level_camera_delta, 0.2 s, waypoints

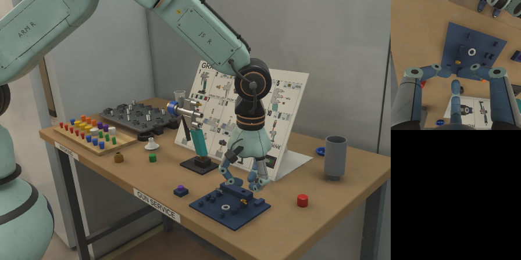R 90 422 740, -5 100 5, -47 -7 88, 20, tips 0 -18 133, 15 9 133, -16 9 133. Base. Camera 1268, -2 35 94, 100 7 0

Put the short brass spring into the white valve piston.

R501502496501475498500t500500500i500500500m500500500 B500500500
